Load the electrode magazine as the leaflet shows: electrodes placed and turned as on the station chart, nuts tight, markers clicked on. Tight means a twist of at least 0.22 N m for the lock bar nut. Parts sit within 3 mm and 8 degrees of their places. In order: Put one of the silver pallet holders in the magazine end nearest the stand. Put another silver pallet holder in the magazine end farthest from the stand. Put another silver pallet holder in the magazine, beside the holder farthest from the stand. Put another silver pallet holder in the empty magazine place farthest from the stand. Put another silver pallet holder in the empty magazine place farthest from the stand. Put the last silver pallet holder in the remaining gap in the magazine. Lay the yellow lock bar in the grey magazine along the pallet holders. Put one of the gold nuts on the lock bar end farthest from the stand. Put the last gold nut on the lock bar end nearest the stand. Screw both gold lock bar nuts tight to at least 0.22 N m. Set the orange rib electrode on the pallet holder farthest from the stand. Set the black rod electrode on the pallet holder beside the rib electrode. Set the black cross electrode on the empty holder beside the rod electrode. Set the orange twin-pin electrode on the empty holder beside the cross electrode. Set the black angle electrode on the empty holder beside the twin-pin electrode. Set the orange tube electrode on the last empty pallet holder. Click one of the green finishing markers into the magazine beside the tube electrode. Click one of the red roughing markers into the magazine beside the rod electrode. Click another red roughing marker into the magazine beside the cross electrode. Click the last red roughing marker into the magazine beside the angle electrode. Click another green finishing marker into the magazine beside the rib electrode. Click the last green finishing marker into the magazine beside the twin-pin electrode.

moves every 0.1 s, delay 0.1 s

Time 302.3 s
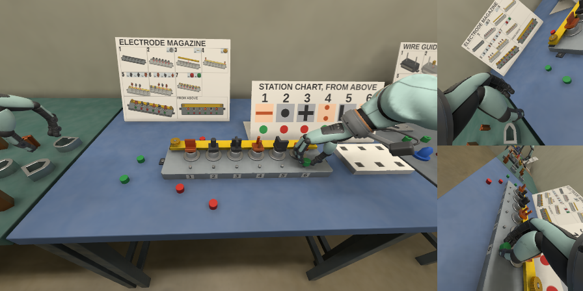C541 R561573320500600500406500534013t513527604i517552605m503553605e621522252 L411551313500600500484500401036t513485605i517437606m504437605e373524226 E497518

R500503499
R500502499
R500502499t500506499i500497499m500497499
Rt500502500i500499500m500499500
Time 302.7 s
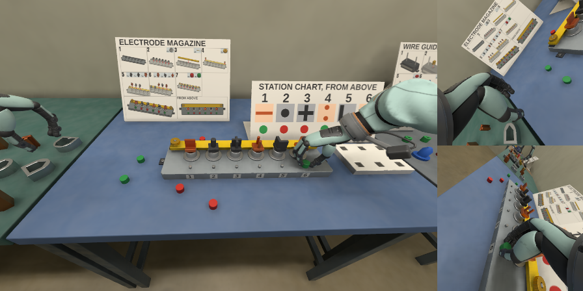C541 R561575320500600500406500534013t513526604i517552605m503553605e621522252 L411551313500600500484500401036t513485605i517437606m504437605e373524226 E497518

Rt500499500i500501500m500501500
Ri500502500m500502500
Rt500499500i500502500m500502500
Rt500498500i500503500m500503500
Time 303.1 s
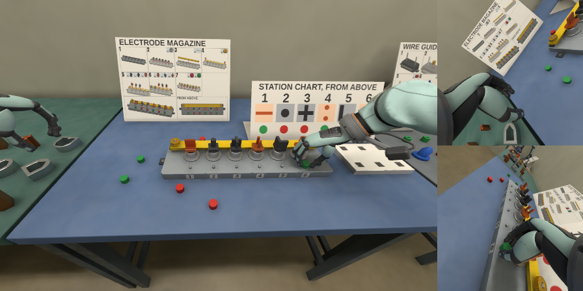C541 R561575320500600500406500534017t513525605i518554605m503555605e621522252 L411551313500600500484500401036t513485605i517437606m504437605e373524226 E497518

Rt500496500i500503500m500503500
Rt500497500
hold
Ri500501500
R500498499
R500492499
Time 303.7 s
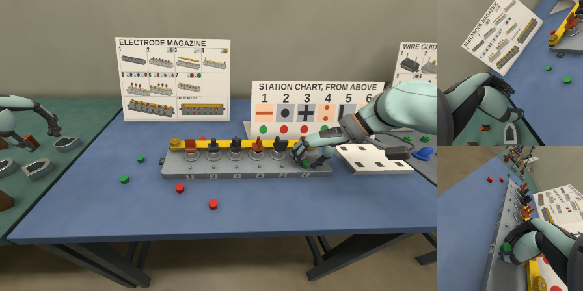C541 R561575320500600500406500534023t513521605i518557605m503557605e621522252 L411551313500600500484500401036t513485605i517437606m504437605e373524226 E497518

R500486500t500504500i500497500m500497500
R500488500t500506500i500495500m500494500
Ri500495500
R500497499t500505500i500495500m500494500
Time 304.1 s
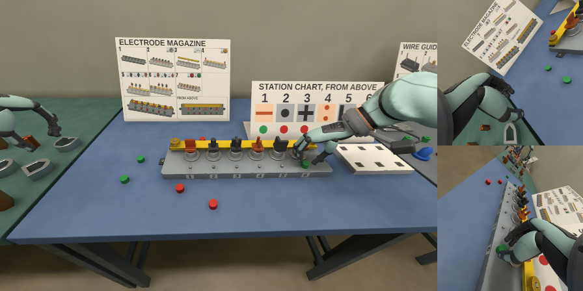C541 R561571321500600500406500534016t513525605i518554605m503554606e621522252 L411551313500600500484500401036t513485605i517437606m504437605e373524226 E497518

R500498499t500505500i500495500m500494500
R500499499t500505500i500495500m500494500
R500500499t500505500i500494500m500494500
R500503499t500505500i500494500m500494500
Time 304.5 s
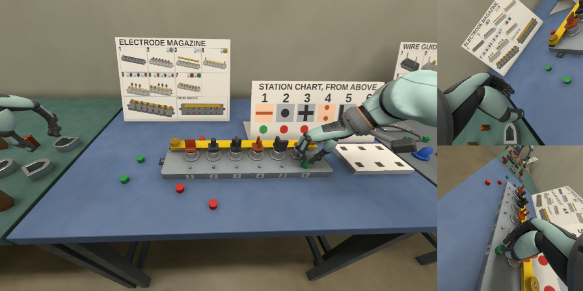C541 R561571321500600500406500534005t513530605i518549606m503547606e621522252 L411551313500600500484500401036t513485605i517437606m504437605e373524226 E497518

R500506499t500504500i500495500m500498500
R500506499t500506498i500496498m501497498
R500508499t500509497i500494498m501497499
R501510500
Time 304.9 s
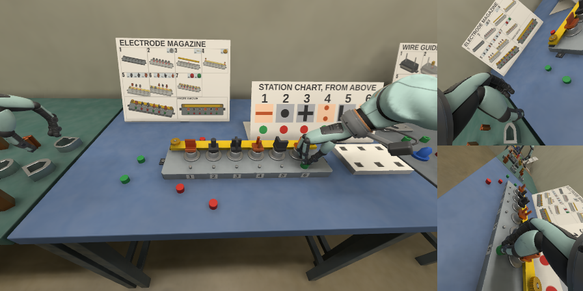C540 R561573321500600500406500535000t513533605i518544606m503542605e621522253 L411551313500600500484500401036t513485605i517437606m504437605e373524226 E497518

R501511500i499495498
hold
R501510500
R501502501
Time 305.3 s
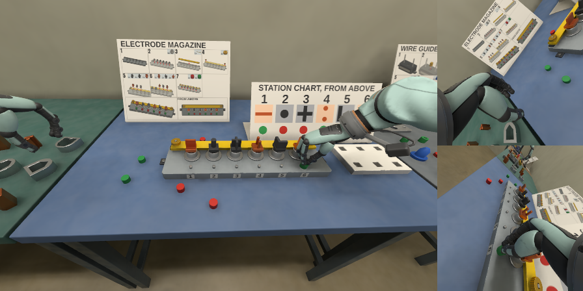C540 R561573322500600500406500535000t512534605i518544606m504540605e621523254 L411552313500600500484500401036t513485605i517437606m504437605e374525227 E497518

R501495501
R501494500
Rt501508497i500495498
Rt501509497i500494498m500498499
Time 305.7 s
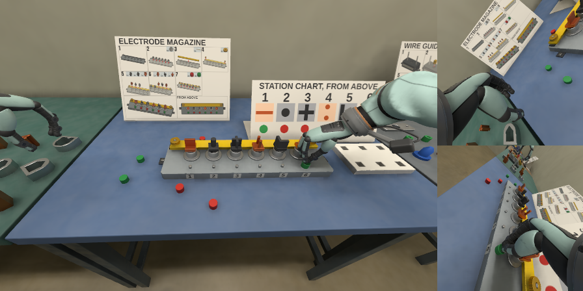C541 R561572321500600499406500534000t512536604i517543605m504541605e621522252 L411551313500600500484500401036t513485605i517437606m504437605e373524225 E497518

Rt501510496m500498498
R500496499t501511496i499493497m500497498
R498484500
R494471502t501510496m500498499
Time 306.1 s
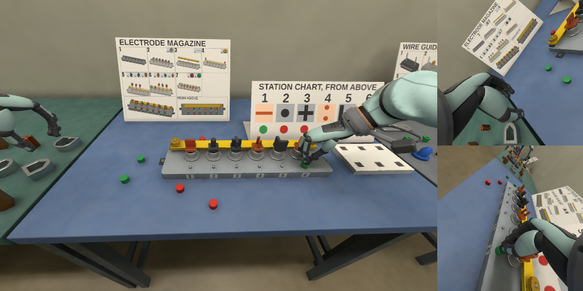C541 R561571321500600500406500534000t512537604i518543605m504541605e621522252 L411551313500600500484500401036t513485605i517437606m504437605e373524226 E497518

R479464508500501500500t501503498i500500499m500503500e483485516
R462464516500502500500t501490501i500511501m500511501e472481527
R450474522501503500500t500481501i501516501m500519501e464483534
R443486524501503500500i500516500m500515500
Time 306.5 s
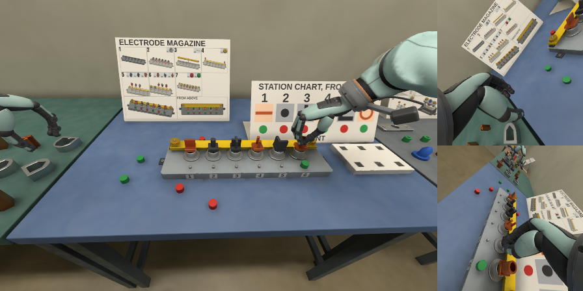C541 R549556326500600500407500536003t513532604i518549605m504548605e610514262 L411551313500600500484500401036t513485605i517437606m504437605e373524226 E497518

R441496525500503500500t500488500m500510500
R441502525501504500500
R441507525501504500500
R442511525501503501500m500501500e449516533
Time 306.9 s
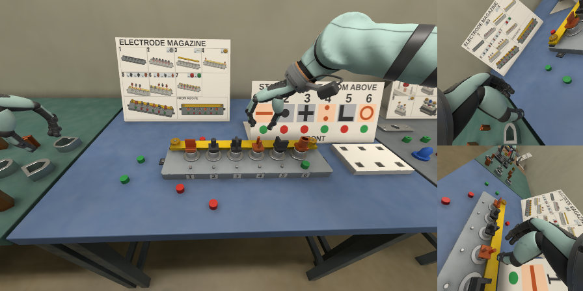C541 R523555338501600499409501541031t513517605i518561605m504561605e590512276 L411551313500600500484500401036t513485605i517437606m504437605e373524225 E497518

R443516525502503501500e448522531
R445521524502504501500
R449526522501504501500
R457529518
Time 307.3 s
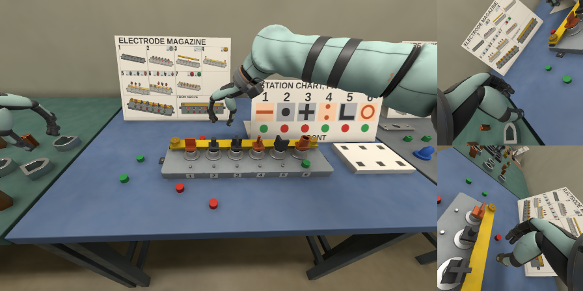C541 R502561347501600499411501545032t513517605i518562605m504561605e572518285 L412551312500600500484500401036t513485605i517437606m504437605e373524225 E497518

R474529510
R490526504502501500500
R499515500
hold
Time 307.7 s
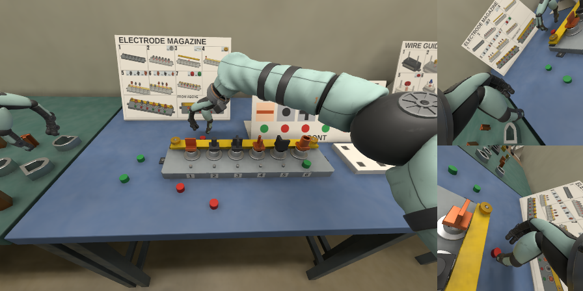C541 R489573353501600499412501547032t513517605i518562605m504561605e559527289 L412551312500600500484500401036t513485605i517437606m504437605e374524225 E497518

hold
R501499499
hold
R501500499
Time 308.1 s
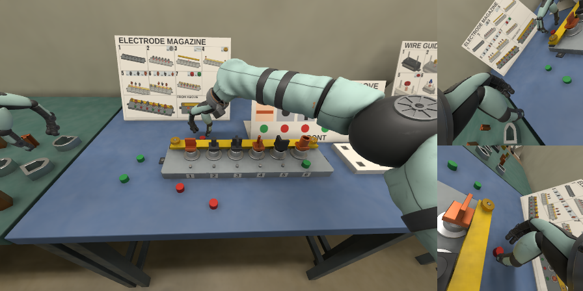C541 R489574353501600500412501547032t513517605i518562605m504561605e559528289 L412551312500600500484500401036t513485605i517437606m504437605e374524225 E497518

R501504499
R501508499t500504500i500498500m500497500
R502510498t500506500i500496500m500495500
R502510498t500506500i500496500m500495500
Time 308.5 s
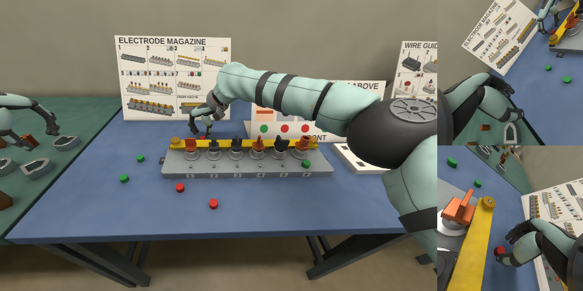C541 R489577353500600500412500547029t513519605i518561605m504560605e559529289 L412551312500600500484500401036t513485605i517437606m504437605e374524225 E497518

R501506499t500505500i500496500m500495500
R501503499t500505500i500496500m500495500
R501501498t500504500i500496500m500495500
Rt500505500i500496500m500495500
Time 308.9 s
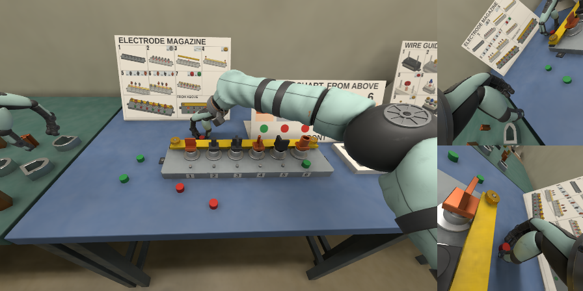C541 R489580353500600500412500547018t513524605i518556605m504554605e559531290 L412551312500600500484500401036t513485605i517437606m504437605e374524225 E497518

Rt500500499i500496500m500500499
Ri500495500
Rt500504499i500499500m500497499
Rt500510498i499498499m500496499
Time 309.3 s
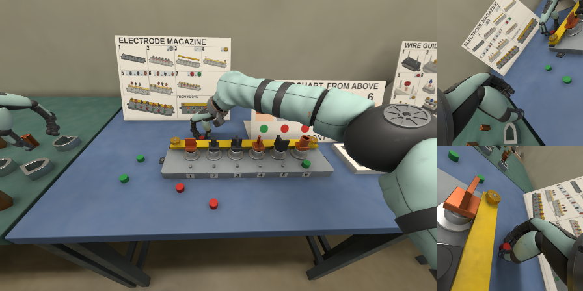C541 R489581353500600500412500547016t513524604i518552606m504553605e559531290 L412551312500600500484500401036t513485605i517437606m504437605e374524225 E497518

Rt501512498i499497499
Rt501510498m500496499
Rt500509498i500496499
Ri500495498
